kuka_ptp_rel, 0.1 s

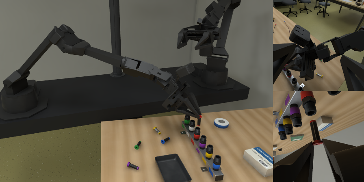R joints 62 48 58 -46 24 55, 449 131 921, 63 56 -53, -66 75 2, 14. L joints 48 -25 130 43 10 128, 311 151 1104, 52 -77 -37, -85 -52 -12, 66. Camera 968 -226 1280, -87 25 -42, 28 96 -1

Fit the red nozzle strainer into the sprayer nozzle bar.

R: PTP_REL {A1 0.00, A2 0.18, A3 0.00, A4 0.94, A5 0.18, A6 -1.07}
R: GRIP(12.1)
